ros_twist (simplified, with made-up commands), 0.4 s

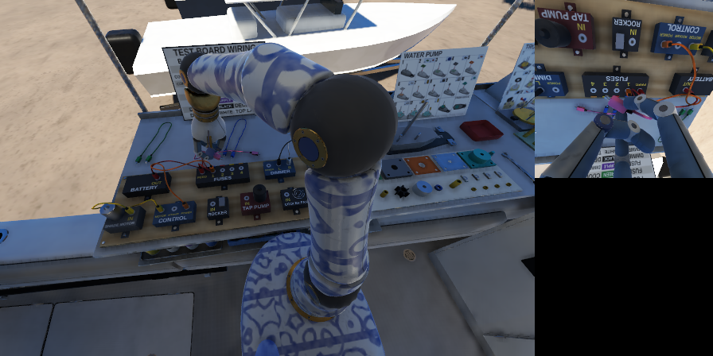R 439 249 200, 7 12 -99, 44 89 14, 19, tips 0 28 101, 12 1 143, -12 3 144. Base. Head -8 55. Camera 11 141 649, 57 -8 -82, -14 -99 0

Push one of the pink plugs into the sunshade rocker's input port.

twist: {linear: {x: -0.158, y: 0.082, z: -0.107}, angular: {x: 0.80, y: -0.19, z: 0.86}}
gripper: {position: 0.004}
thumb: {thumb_x: 0.000, thumb_y: 0.000, thumb_z: 0.000}
index: {index_x: 0.000, index_y: 0.000, index_z: 0.000}
middle: {middle_x: 0.000, middle_y: 0.000, middle_z: 0.000}
cmd_vel: {linear: {x: 0.000, y: 0.000}, angular: {z: 0.000}}
head: {pan: 0.00, tilt: 0.00}
